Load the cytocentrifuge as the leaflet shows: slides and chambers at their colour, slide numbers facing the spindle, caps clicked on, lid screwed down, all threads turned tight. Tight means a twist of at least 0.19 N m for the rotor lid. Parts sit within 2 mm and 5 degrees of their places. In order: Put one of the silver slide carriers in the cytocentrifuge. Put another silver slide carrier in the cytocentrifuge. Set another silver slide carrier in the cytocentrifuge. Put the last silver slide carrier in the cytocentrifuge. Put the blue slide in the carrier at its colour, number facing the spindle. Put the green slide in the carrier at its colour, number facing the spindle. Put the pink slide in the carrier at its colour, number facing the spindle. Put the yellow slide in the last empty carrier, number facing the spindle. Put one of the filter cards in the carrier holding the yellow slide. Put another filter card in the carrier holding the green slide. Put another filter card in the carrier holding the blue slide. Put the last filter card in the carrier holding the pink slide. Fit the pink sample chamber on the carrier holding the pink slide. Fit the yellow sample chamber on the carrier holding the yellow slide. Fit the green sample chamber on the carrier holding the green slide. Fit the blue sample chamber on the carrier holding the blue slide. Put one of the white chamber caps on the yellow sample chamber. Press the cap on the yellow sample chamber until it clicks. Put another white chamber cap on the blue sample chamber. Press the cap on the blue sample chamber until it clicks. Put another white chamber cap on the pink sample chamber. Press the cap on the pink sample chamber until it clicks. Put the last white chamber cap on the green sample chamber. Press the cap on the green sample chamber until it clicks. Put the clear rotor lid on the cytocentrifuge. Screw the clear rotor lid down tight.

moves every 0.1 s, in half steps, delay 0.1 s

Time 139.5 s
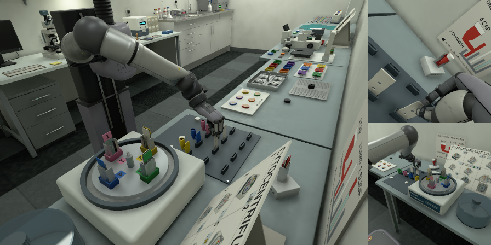C531 R522603397507600495574491433000t513533605i514546606m506536562r491533555e442520393

Rt501507497i501493497m500500498r500501498
Rt501507497i501492497m500500497r500500497
Rt501511497i501493498
Rt501511497m500500497r500500498
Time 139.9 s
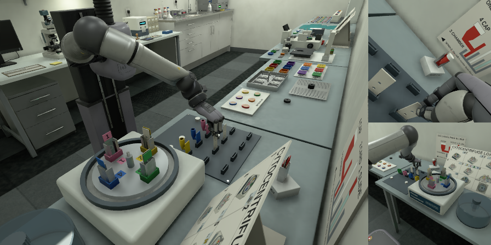C531 R522603397507600495574491433000t512533605i514542605m506536560r491534553e442520393

R499496503m500500497r500500498
R501482502r500500498
R498464501
R495442498500502500500m500500498r500500498
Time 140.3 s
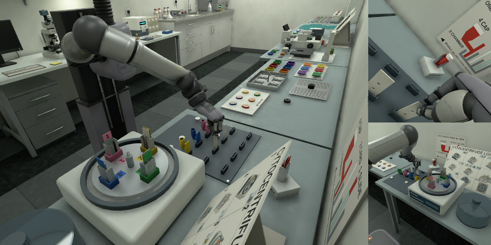C531 R522602397507600494574491433000t512534605i514543606m506536557r491534551e442520393

R486426492500508500500e468464495
R465418474503522501500
R441416456503538501500
R422416439503550501500m500501499r500501499
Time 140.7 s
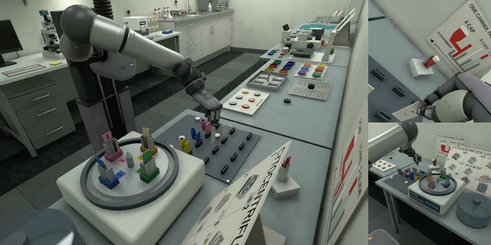C531 R520591396507600495571491430000t512534605i514543606m506536555r491534549e437514393

R411416431503558501500
R406416428503560503500e423466488
R402418425503562503500
R399426422503564503500
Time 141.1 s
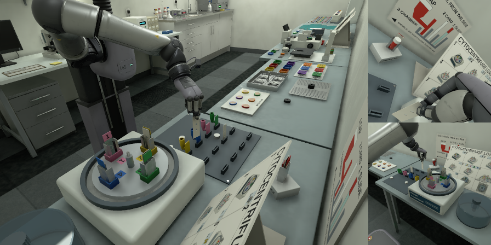C531 R504575382504600495541493409000t512534605i514543606m506537554r491535549e424506390

R396432421503566501500
R393442418501570502500e436490494
R390450415499572504500e442498492
R389464413499572504500
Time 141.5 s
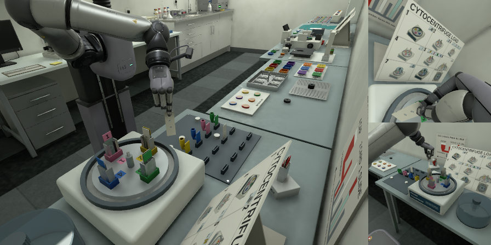C531 R485564368502600495502495400000t512535605i514543606m506537554r491535549e411503389

R387476412499572504500
R387484413499572503500
R392490416499570503500e464516490
R404494424497562503500e473518491
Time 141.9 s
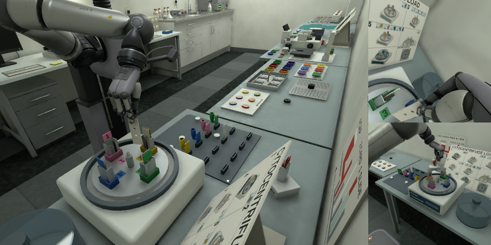C531 R466559353498600496461495408000t512535605i514543606m506537554r491535549e402503388

R420498438497552503500e480516492
R444506457497538503500e489514493
R465510474498524501500
R483510489498512501500
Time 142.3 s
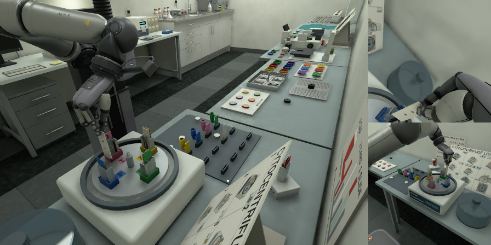C531 R453559343496600496437494422000t512535605i514543606m506537554r491535549e398506386

hold
R498500501
hold
hold
R498506501498502501500
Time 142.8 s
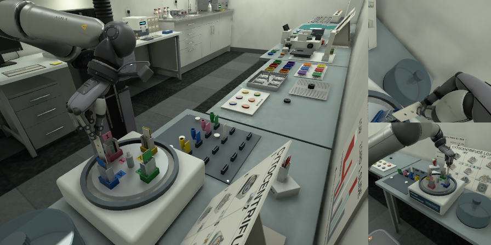C531 R451561341496600495433494426000t512535605i514543606m506537554r491535549e398507386

R496514501494504502500
R496520501
R499520503
R499520503500502500500
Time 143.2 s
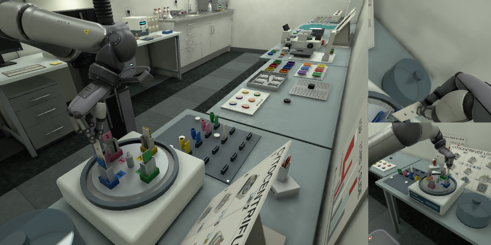C531 R450564341495600493432491427000t512535605i514543606m506537554r491535549e398508386

R499516503
R499510503
R501504502
hold
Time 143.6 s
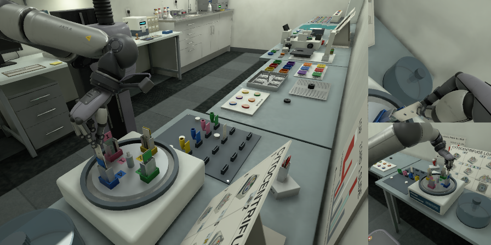C531 R450566341495600493431492428000t512535605i514543606m506537554r491535549e399509385

hold
hold
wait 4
R501508504
R501518504
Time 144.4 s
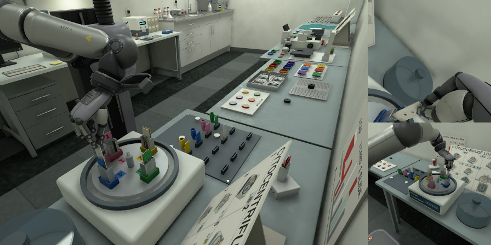C531 R450566341495600493431492428000t512535605i514543606m506537554r491535549e399509385

R501528502
R501530502
R501530502t502510497r500501499
R499528503
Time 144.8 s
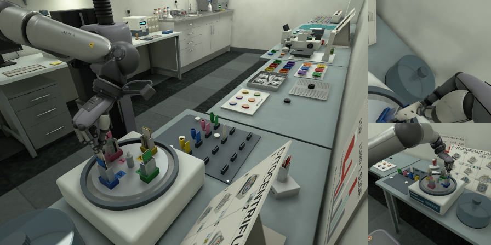C531 R451571341495600493431492428000t512535605i514543606m506537554r491535549e400510384

R499518503
hold
hold
hold
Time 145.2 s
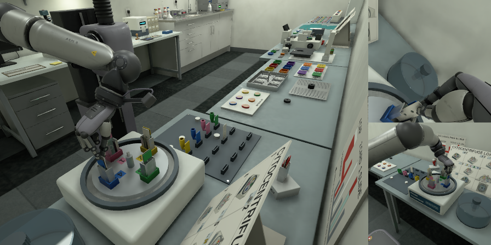C531 R450574341495600493431492428000t512535605i514544606m506537554r491536548e400511384

R501500502t501505499i501496499
R501500502498498501500t499500500i500501500
Rt500499500i500502500
R501496502500498500500t500498499i499503500
R501482502t500497499i499505500
